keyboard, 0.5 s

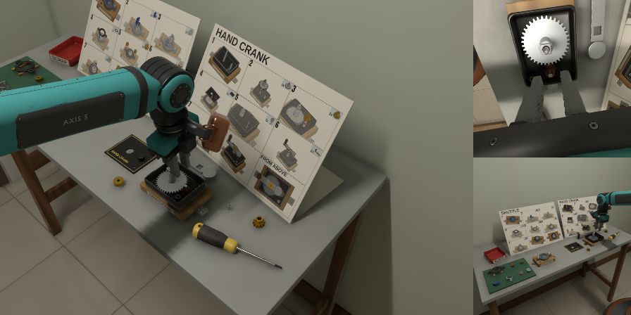R -122 697 672, 3 100 5, 58 -6 81, 23. Base. Camera 1602, 0 71 71, 100 0 0

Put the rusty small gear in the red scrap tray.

> d2 f38 s2 k1 e2
